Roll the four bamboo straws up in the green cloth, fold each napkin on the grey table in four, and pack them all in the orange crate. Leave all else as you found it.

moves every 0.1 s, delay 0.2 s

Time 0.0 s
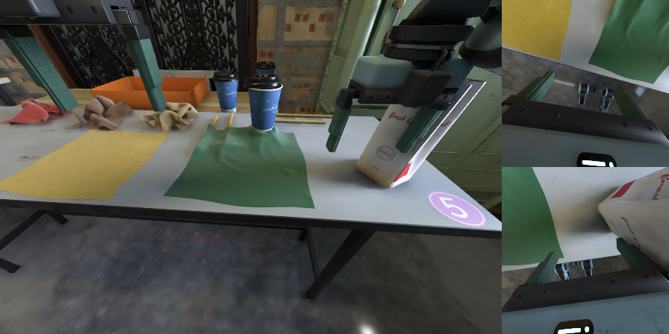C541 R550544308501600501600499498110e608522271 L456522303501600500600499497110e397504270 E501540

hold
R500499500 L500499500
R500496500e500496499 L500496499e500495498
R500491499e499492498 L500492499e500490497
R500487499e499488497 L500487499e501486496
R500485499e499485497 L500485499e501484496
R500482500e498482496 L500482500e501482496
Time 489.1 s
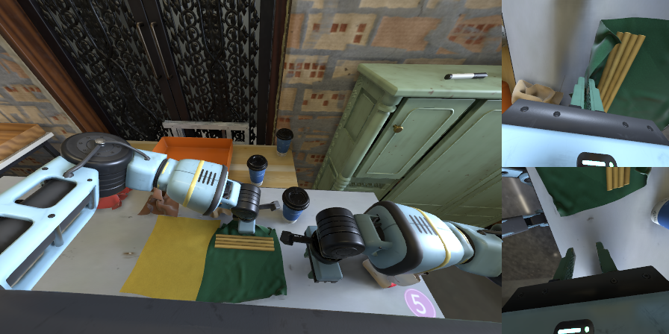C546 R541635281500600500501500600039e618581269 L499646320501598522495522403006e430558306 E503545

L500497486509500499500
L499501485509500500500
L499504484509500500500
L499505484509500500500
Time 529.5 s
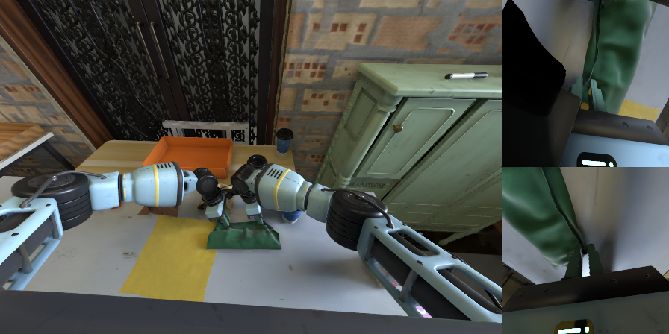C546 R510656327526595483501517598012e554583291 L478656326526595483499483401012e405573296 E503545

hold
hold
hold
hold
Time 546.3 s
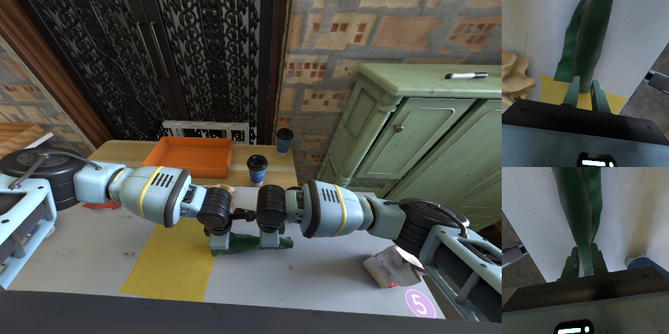C546 R513642300500600500501500600021e588584286 L481642301501600500499500400022e408561300 E503545

R510500481 L510500481
R511501481 L510500481
R509501482 L510500482
R506500488 L506500489
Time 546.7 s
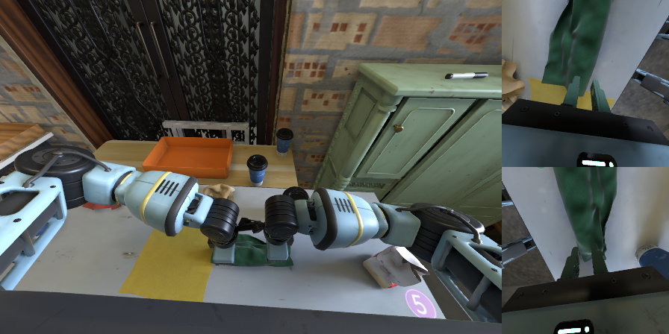C546 R517641292500600500501500600021e594585283 L485641293500600500499500400022e412562301 E503545

L502500496
hold
hold
hold
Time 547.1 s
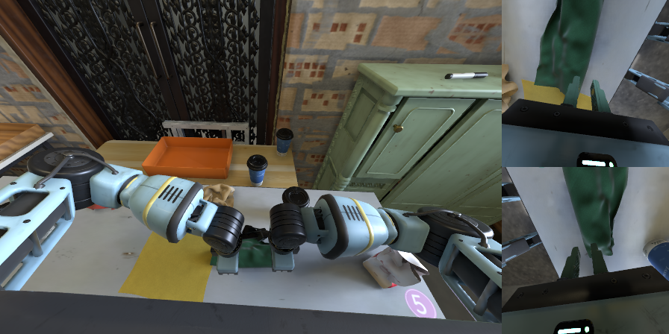C546 R519641288500600500501500600021e596586282 L487641289500600501499501400022e415563302 E503545

hold
R498507504500500500516 L498506504500500500516
R497513508500500500533 L497512508500500500534
R496515508e495502501 L496515509
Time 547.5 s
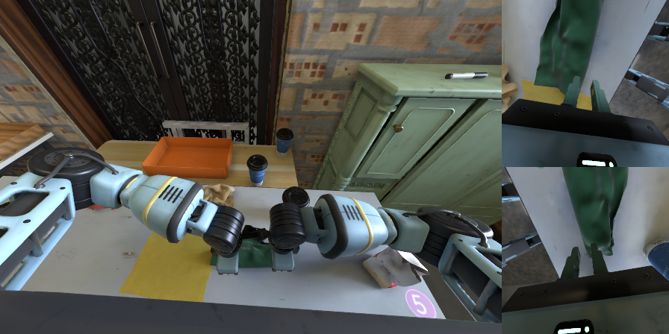C546 R519641288500600500501500600021e596586281 L488641289500600500499500400022e415563302 E503545

R496514508500500500536 L496514509500500500533
R496514509 L496514509
R497515508 L496514508
R498514505 L498513505
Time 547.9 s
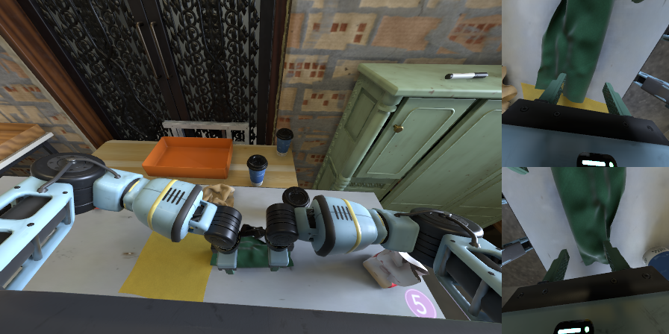C546 R517648291500600499501501600071e594587282 L486648293500600500499500400073e414566301 E503545

R500512501 L500513502
R500511500 L500512500
R500512500 L500512500
R500512500 L500512499
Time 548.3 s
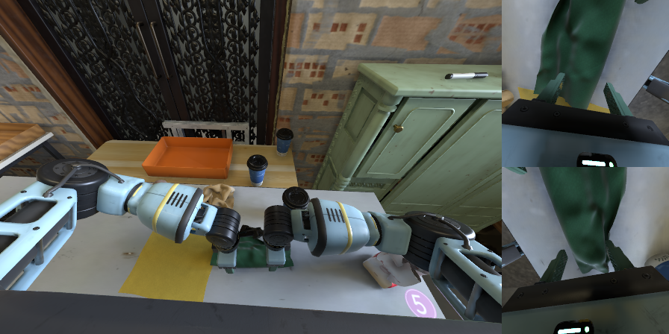C546 R517654293500600499501501600071e593589281 L485654295500600500499500400073e414569300 E503545

R500511500 L500512499
R500507500 L500507500
hold
hold
